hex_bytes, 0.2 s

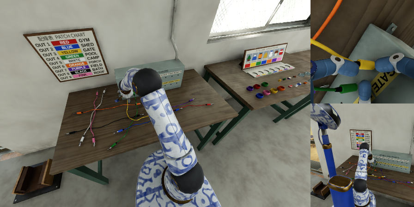R -220 637 643, -19 83 52, -28 -55 78, 28, tips 0 -14 130, 20 16 136, -21 17 136. Base. Camera 705, 0 75 66, 100 0 0

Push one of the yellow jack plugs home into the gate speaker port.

6AD7FC6CB8E38356D1C8C8007BB80E7D77BC7E48367AC7E3800800800
